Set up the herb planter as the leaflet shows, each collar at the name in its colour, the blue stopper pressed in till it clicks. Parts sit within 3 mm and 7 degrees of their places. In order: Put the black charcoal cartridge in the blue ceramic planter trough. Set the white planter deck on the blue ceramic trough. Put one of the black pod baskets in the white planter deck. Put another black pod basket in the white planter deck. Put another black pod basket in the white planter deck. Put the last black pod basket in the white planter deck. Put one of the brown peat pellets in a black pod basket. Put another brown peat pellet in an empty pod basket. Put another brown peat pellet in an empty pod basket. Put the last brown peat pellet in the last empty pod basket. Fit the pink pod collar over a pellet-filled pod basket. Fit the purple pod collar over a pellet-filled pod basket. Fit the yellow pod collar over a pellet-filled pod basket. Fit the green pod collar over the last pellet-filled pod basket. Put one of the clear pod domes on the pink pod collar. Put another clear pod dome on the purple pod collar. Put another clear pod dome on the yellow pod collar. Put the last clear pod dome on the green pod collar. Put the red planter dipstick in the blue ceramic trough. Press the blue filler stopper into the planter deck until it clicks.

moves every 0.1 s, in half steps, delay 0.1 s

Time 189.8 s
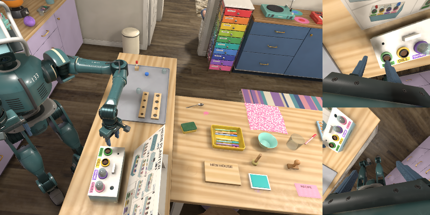C547 R378682364499600500433500426110e306638346 L458739416500600500448500415050e459683491

L520516602500484500500
L520518602500482500500e486500601
L517518603501482501500
L518516601501482501500
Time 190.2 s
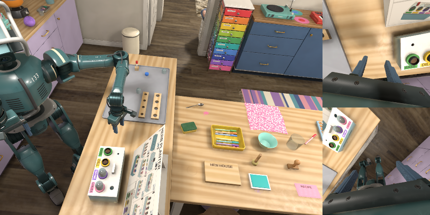C547 R378682364499600500433500426110e306638346 L462742439500600500460500408050e456683514

L518516601501482499500
L518516601501484499500
L519516604501484501500
L519516604501482501500
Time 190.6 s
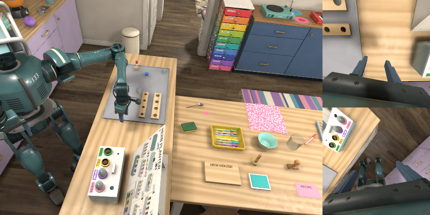C547 R378682364499600500433500426110e306638346 L466745459500600500471500404050e450685529

L518516601500482500500
L518516601500482500500
L518516601501482499500
L518516601501482499500
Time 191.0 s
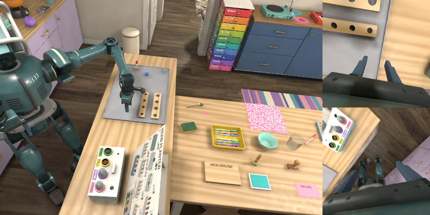C547 R378682364500600500433500426110e306638346 L470749482500600500484500401050e438686547

L518516601500482500500
L520516602501482501500
L520516602500482500500e449502535
Re501502501 L518516601500484500500e450506530
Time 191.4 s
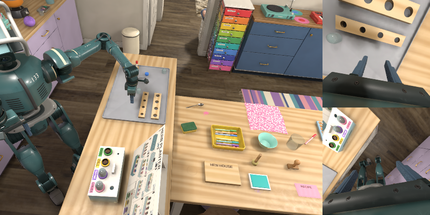C547 R378682364499600500433500426110e306638346 L474753507500600500500500400050e422685559

L518516601500484500500e457500526
L520516600501482499500e465496520
L517514594501482499500e472498515
L513512580500486500500e479500511
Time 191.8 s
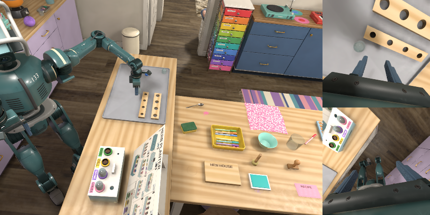C547 R378682364499600500433500426110e306638346 L478757529500600500513500401050e413685564

L513510563500490500500e488500508
L510508545501492499500e493500505
L505504527e497500503
Le497502500
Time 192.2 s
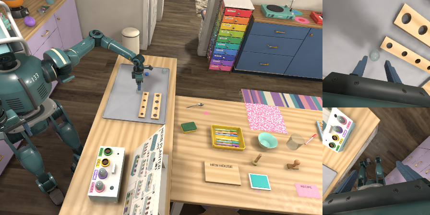C547 R378682364499600500433500426110e306638346 L480758539500600500519500402050e412685565

L500500503
hold
hold
hold
L500516500
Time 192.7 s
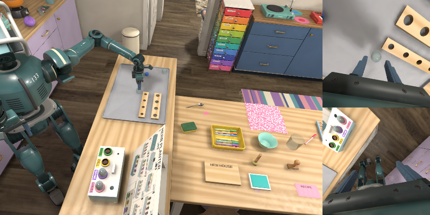C547 R378682364499600500433500426110e306638346 L480758540500600500519500402050e411685565

L499532499500498503500
L497538500
L500536500500500500500
L500534500
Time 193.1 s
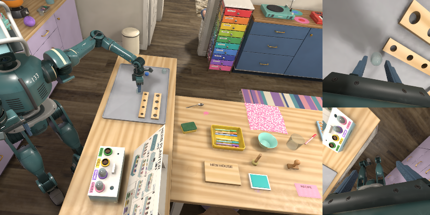C547 R378682364499600500433500426110e306638346 L480765540499600500519500402050e413685564

L500528500
L500516500
hold
hold
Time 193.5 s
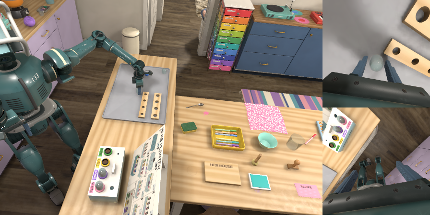C547 R378682364499600500433500426110e306638346 L479770540500600500519500402050e415685563

hold
hold
L500500500500500500485
hold
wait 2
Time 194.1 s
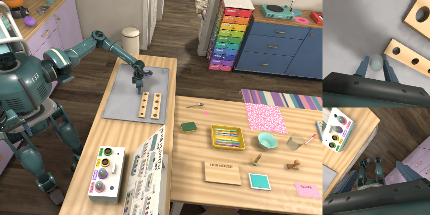C547 R378682364499600500433500426110e306638346 L479770540500600500519500402036e415685563

L500490494500502500500
L498474485500504500500
L493468464500508500500e496502504
L487474434500516500500e504506496
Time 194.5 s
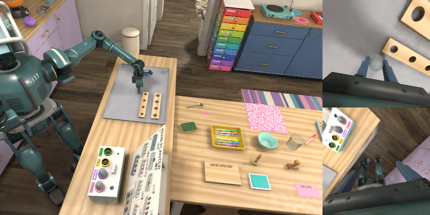C547 R378682364499600500433500426110e306638346 L479767538500600500518500402036e414685563

L484480412500522500500e515504492
L480480400500524500500
L479480396500524500500
L477480395500524503500
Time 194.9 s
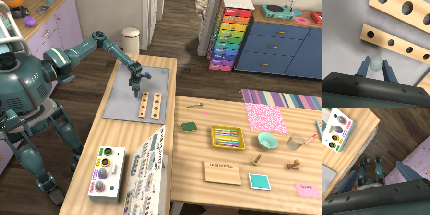C547 R378682364499600500433500426110e306637346 L476761518500600500501500400036e419685561

L478480393499526501500
L479480396499526501500
L479478396500524500500
L480478395500524500500
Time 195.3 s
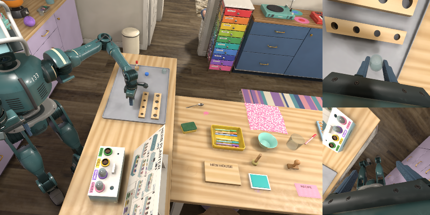C547 R378682364499600500433500426110e306637346 L471757497500600500484500401036e428685555

L480480395499526501500
L477480395499526501500
L479480396500524500500
L480478395500524500500e559494421
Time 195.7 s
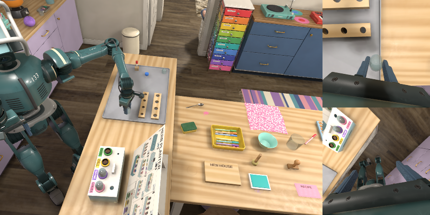C547 R378682364499600500433500426110e306637346 L467753474499600500465500406036e441686543

L480478395499526501500e554490414
L480478395499526501500e547492410
L479480396500524500500e539492408
L479478396500524500500e534490401
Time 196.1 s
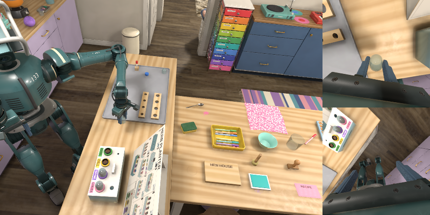C547 R378682364499600500433500426110e306637346 L463748451499600501448500415036e453685524

L480478395500526500500e526490404
L480480395497526500500e518492397
L480482395499524499500e510488398
L480482395500524500500e503490397
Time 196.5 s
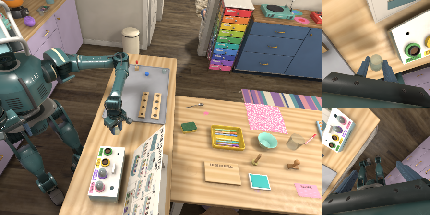C547 R378682364499600500433500426110e306637346 L458742424499600501431500428036e459682496

L480486395499526501500
L479496396497526500500
L479506402499524499500
L482510413499520499500
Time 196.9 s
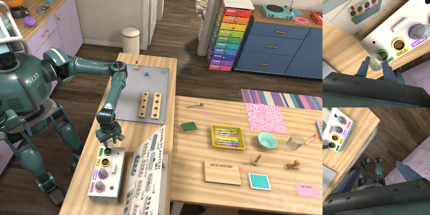C547 R378682364499600500433500426110e306637346 L453741401499600501418500443036e456682473

L487510431497516500500
L492510452499512501500
L496506472500506500500
L498502487499502499500
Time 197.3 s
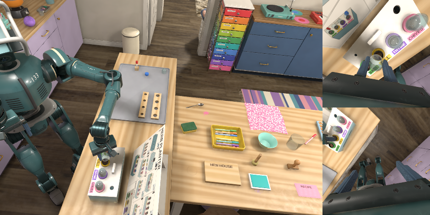C547 R378682364499600500433500426110e306637346 L450743388499600501412500452036e452683461

hold
L501500501
hold
hold
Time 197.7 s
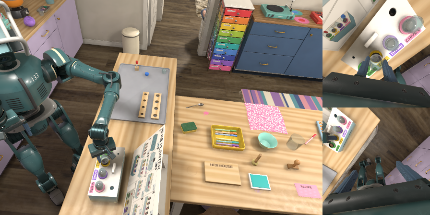C547 R378682364499600500433500426110e306637346 L450743387500600501412500452036e452683462

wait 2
L501506501
L501510501
L499512501
L500512500
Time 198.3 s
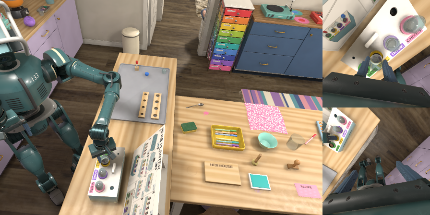C547 R378682364499600500433500426110e306637346 L451744387500600500412500452036e453684462

L500518500
L500520500
L500514500
hold
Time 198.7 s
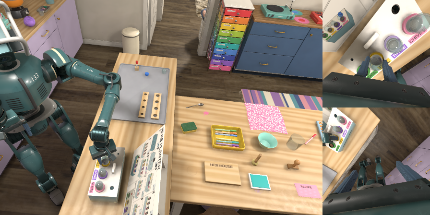C547 R378682364499600500433500426110e306637346 L450747387500600501412500452036e452686462

hold
L500502500500500500514
hold
hold
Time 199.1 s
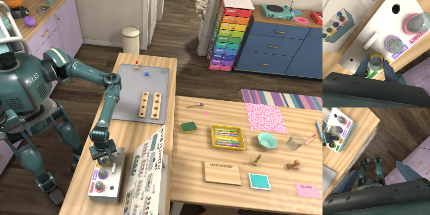C547 R378682364499600500433500426110e306637346 L451748387500600500412500452050e452686462

hold
L500490500
L500474500
L501460501
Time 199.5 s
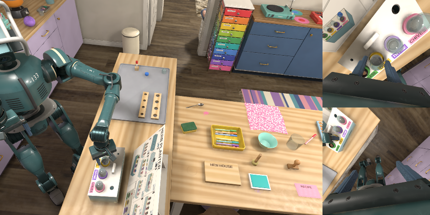C547 R378682364499600500433500426110e306637346 L451745387500600500412500452050e453685462

L500454500
L500458500
L500466500
L499480501
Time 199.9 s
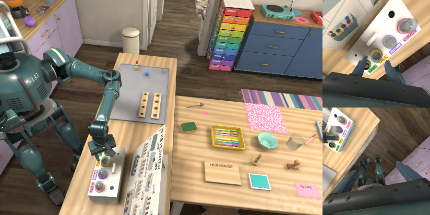C547 R378682364499600500433500426110e306637346 L451737387500600500412500452050e453681462

L500490500
L500498500
hold
hold
B499502500
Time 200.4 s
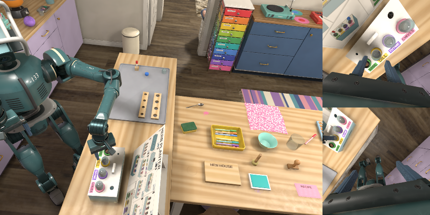C547 R378682364499600500433500426110e306637346 L451735387500600500412500452050e453680462

B495506501
B489513501
B484520501
L500498503500500500500 B480526501
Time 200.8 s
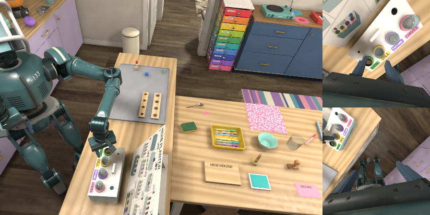C547 R378682368499600500433500426110e306637350 L451736392500600501412500452050e453680466

L501500501 B477530501
B475533501
B474533501
B475532501
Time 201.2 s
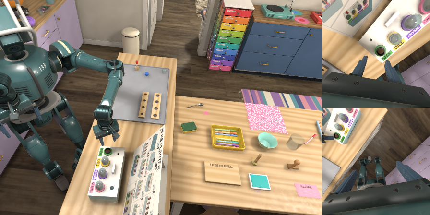C547 R380682386499600500433500425110e308637366 L452735410500600501412500452050e454680482

B477529502
B480525501
B484520501
B490513501
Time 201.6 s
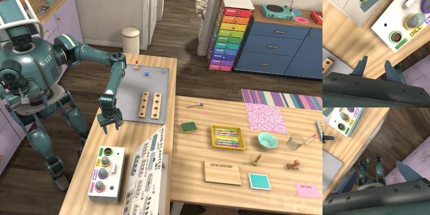C547 R381681403499600500434500425110e309637385 L454735428500600501413500452050e455680502

B495506500
hold
hold
hold
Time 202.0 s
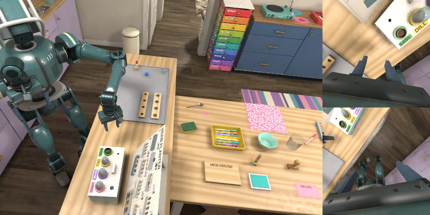C547 R381682405499600500434500425110e309637387 L454735429500600501413500452050e455680504

hold
L510504525499492499500
L522506553499484499500
L533510576496478499500
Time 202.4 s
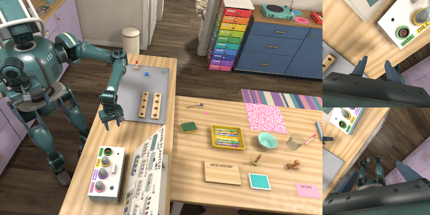C547 R381682405500600500434500425110e309637387 L456736435500600500416500446050e457680510

L539512590496474499500
L542512596497470497500
L544512597498470496500
L542514599498470496500
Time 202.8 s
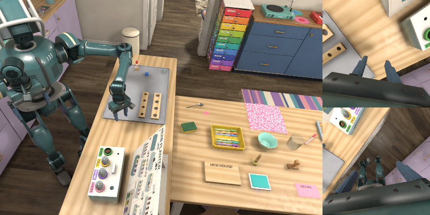C547 R381682405499600500434500425110e309637387 L464738453503600497427500432050e461681527

L542514599496470496500
L542514599496470496500
L542512599498470496500
L542512599500472497500
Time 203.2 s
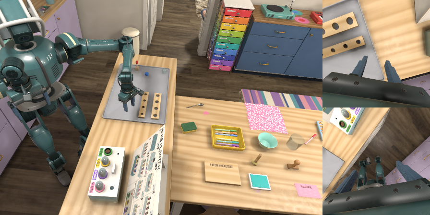C547 R381682405499600500434500425110e309637387 L474742477507600495447500415050e459684554

L542514599498472496500e470502583
L542514599500470494500e467498581
L542512599500470494500
L542512599498470496500
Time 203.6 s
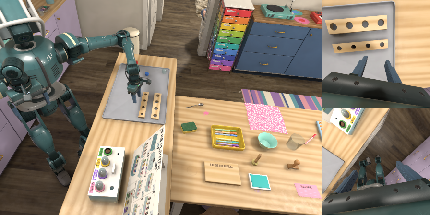C547 R381682405500600500434500425110e309637387 L482744497511599496465500406050e453684568

L544512600498470496500
L544512600500470494500
L544512600500470494500
L543512602500470494500
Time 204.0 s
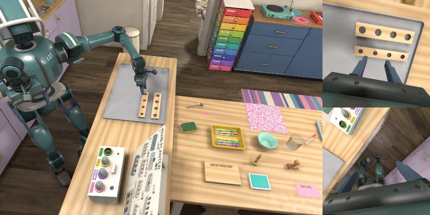C547 R381682405499600500434500425110e309637387 L492747519516599498487500401050e445685582

L541512600501472493500
L543514602501470493500
L544514600500470494500
L544512600501470496500
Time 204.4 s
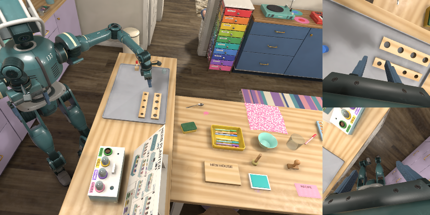C547 R381682405500600500434500425110e309637387 L502750544520598502512499401050e435685592

L543512602503470494500
L541512600503470494500
L541512600503470494500
L544512600503472494500e500506500
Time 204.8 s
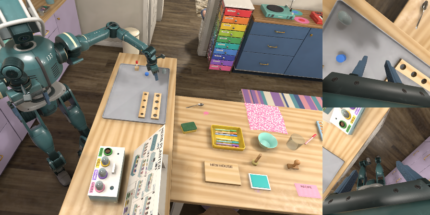C547 R381682405500600500434500425110e309637387 L510753564522597508532500405050e433685594

L543514602503472494500e504506496
L541512600503470494500e512504490
L540512599503470494500
L535512586504474496500
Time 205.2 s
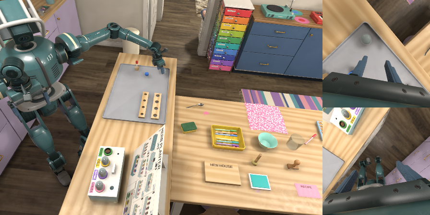C547 R381682405500600500434500425110e309638387 L520756589524596515555500416050e435686592

L530510574504478496500
L524506554503484497500
L516504536501490499500
L508502518
